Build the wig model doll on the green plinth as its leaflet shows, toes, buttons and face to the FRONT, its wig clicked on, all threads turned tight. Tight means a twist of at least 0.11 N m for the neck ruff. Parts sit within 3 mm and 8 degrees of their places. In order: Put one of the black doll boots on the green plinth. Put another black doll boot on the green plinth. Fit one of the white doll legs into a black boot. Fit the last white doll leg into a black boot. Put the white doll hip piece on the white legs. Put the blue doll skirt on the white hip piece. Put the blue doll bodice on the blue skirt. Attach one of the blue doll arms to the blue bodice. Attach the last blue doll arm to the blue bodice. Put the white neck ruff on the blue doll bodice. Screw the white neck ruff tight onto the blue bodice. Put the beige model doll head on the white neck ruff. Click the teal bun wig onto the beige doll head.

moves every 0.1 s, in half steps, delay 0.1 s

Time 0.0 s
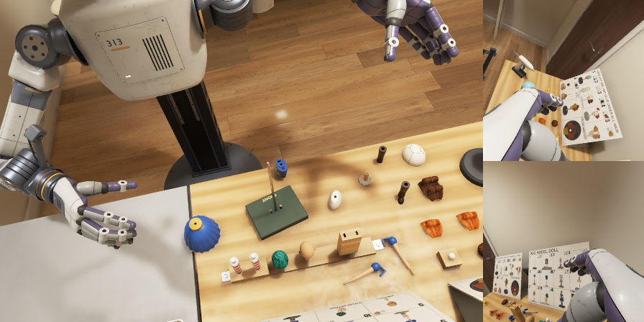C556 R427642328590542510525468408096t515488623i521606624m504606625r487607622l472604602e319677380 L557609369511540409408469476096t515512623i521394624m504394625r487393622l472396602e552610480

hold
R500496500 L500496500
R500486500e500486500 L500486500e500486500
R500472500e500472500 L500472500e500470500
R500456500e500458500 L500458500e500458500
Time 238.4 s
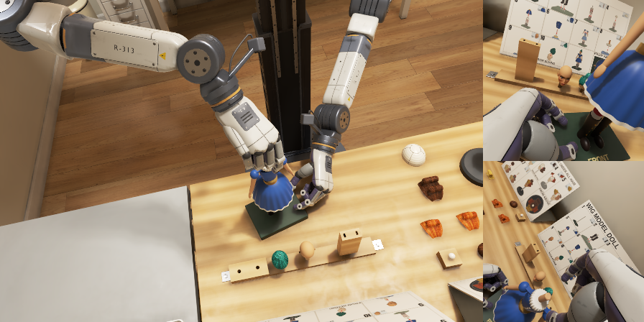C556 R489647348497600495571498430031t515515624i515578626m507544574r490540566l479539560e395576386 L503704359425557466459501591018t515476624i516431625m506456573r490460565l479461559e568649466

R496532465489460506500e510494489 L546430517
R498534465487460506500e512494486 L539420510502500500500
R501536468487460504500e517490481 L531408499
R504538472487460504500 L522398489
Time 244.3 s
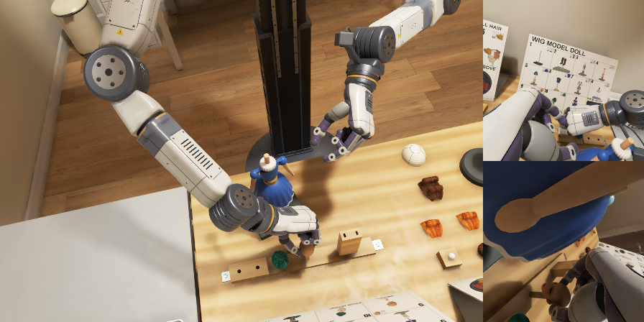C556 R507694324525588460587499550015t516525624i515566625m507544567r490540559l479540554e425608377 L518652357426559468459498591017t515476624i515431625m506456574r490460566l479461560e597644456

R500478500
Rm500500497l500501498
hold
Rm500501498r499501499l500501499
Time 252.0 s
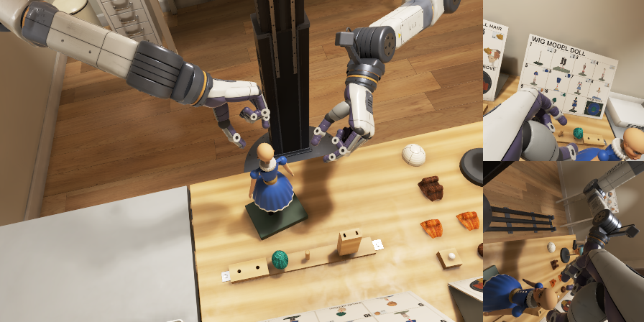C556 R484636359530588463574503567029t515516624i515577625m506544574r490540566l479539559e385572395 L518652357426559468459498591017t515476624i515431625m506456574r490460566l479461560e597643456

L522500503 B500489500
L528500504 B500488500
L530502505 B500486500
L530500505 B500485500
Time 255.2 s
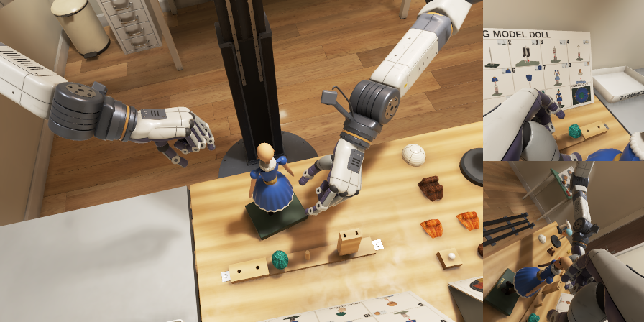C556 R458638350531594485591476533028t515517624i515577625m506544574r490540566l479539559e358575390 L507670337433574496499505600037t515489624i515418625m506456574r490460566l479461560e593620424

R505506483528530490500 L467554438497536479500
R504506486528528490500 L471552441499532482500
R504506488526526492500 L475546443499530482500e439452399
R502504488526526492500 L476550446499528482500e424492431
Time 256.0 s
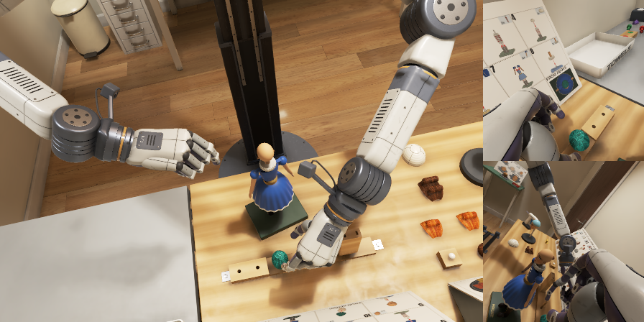C556 R460640345540591506591461486028t515517624i515577625m506544574r490540566l479539559e358579390 L497691319452587516536503593037t515489624i515418625m506456574r490460566l479461560e569615396

R504508486530530491500e503500496
R504506485528530492500e500506502
R504508486530530491500e499520508
R504508486528530490500e498522510 L500500500
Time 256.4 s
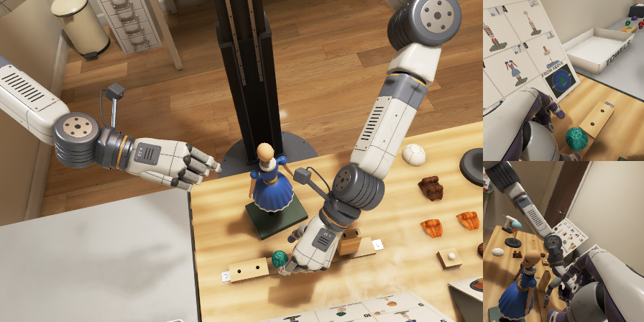C556 R462641343548587515583461461028t515517624i515577625m506544574r490540566l479539559e358580390 L496694319453587515536503593037t515489624i515418625m506456574r490460566l479461560e567616396

R502508486530530491500e498522510
R502506486528530490500e498518510
R504508486530530491500e498520510 L500500502500502500500
R504508486528530490500e501518508
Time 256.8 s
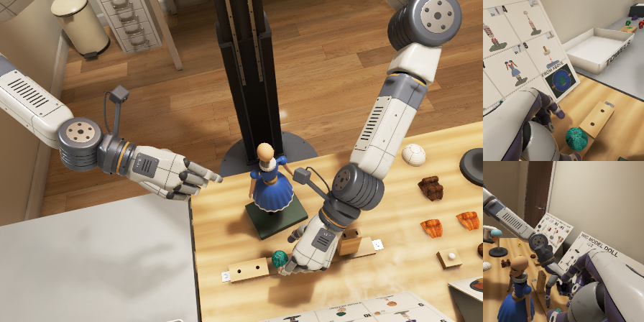C556 R462643341557580521571466438028t515517624i515577625m506544574r490540566l479539559e358584392 L496694319453587515536503593037t515489624i515418625m506456574r490460566l479461560e567616396

R504508486530530491500e501516506
R504508488528530490500e499506504
R504508488530530491500e499508504
R504508488530530491500e500504502
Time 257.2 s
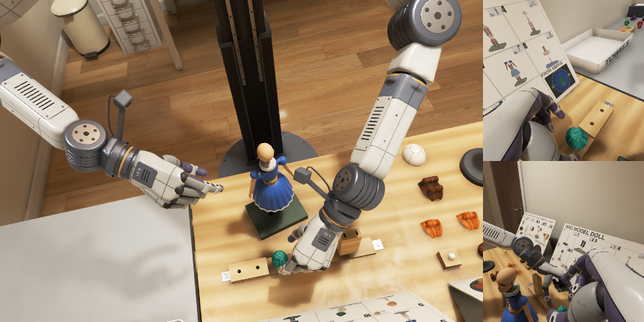C556 R463644338566571524555476420028t515517624i515577625m506544574r490540566l479539559e358586393 L496694319453587516536503593037t515489624i515418625m506456574r490460566l479461560e567616396

R504508488530530491500e503500496
R504508486528532490500e503494492
R504508488528530492500e504488488
R504508490526528492500
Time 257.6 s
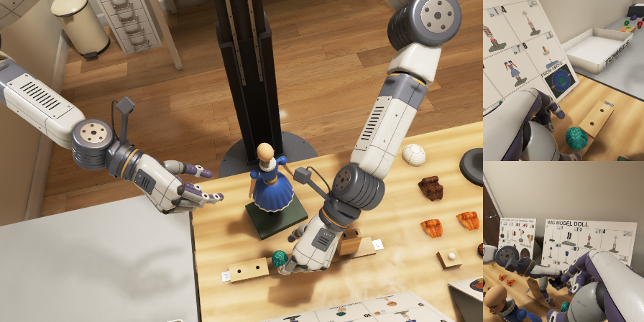C556 R465645336575562522536490407028t515517624i515577625m506544574r490540566l479539559e359586392 L496694319453587516536503593037t515489624i515418625m506456574r490460566l479461560e567617396

R504506490523524494500
R501506494517516495500
R501502496
hold
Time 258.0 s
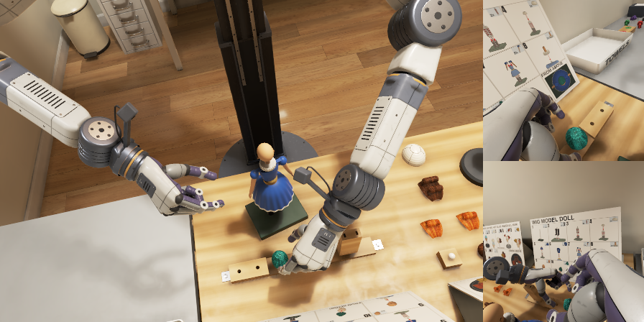C556 R465646335580557521525500403028t515517624i515577625m506544574r490540566l479539559e360584390 L496694319453587516536503593037t515489624i515418625m506456574r490460566l479461560e567616396

hold
L492516499500498500500
L486530500
L482540501
L486534502
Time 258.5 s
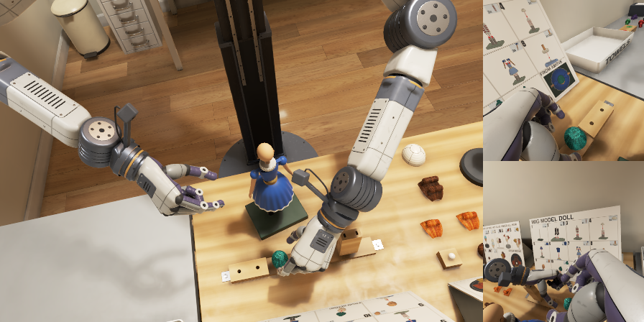C556 R465646335579557521525500403028t515517624i515577625m506544574r490540566l479539559e360584390 L494697319453587515536503593037t515489624i515418625m506456574r490460566l479461560e562619397

L488532502
L489526502
hold
hold
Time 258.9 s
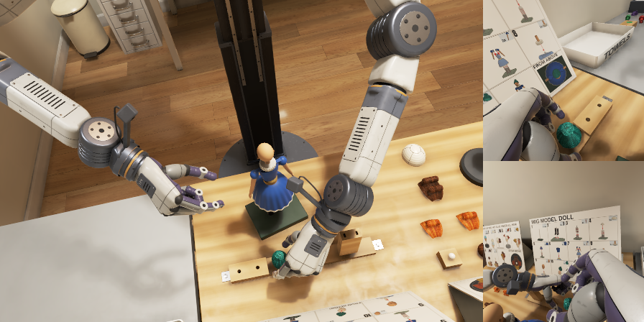C556 R465646335579557521525500403028t515517624i515577625m506544574r490540566l479539559e360584390 L492703320453587515536503593037t515489624i515418625m506456574r490460566l479461560e557622397

hold
Lt500494500i500505500
L500502500
Lt500494500i500505500
Lt500496500i500505500
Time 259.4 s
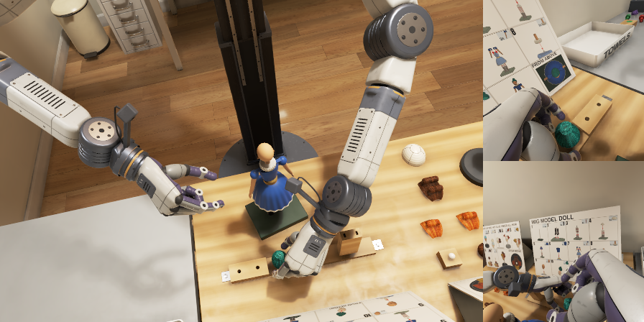C556 R465646335579557521525500403028t515517624i515577625m506544574r490540566l479539559e360584390 L492703320453587515536503593030t515484624i515422625m506456574r490460566l479461560e557622397

Lt500497500i500505500
Lt500497500i500505500
Lt500497500i500504500
Lt500496500i500501500
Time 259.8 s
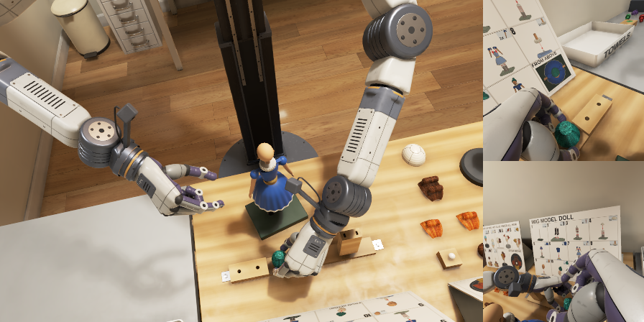C556 R465646335579557521525500403028t515517624i515577625m506544574r490540566l479539559e360584390 L492703320453587515536503593024t516480624i515427625m506456574r490460566l479461560e557622398

Lt500497500i500503500
Lt500493499i501508499m500500498r500499498l500500498
Lt500490498i501512498m500500497r500500497
Lm500500497r500500497l501500497
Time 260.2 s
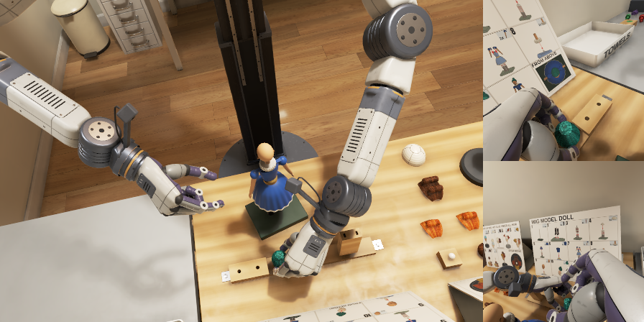C556 R465646335579557521525500403028t515517624i515577625m506544574r490540566l479539559e360584390 L492703320453587515536503593022t515479624i515429625m506456572r490460564l479461558e557622398

L500492500t500488498i501512498m500500497r500500497
L500480500m500500497r500500497l501499498
L502470500t501488498m500500497r500500497l500500498
L502466500i501512497m500500497r500500497l500500498
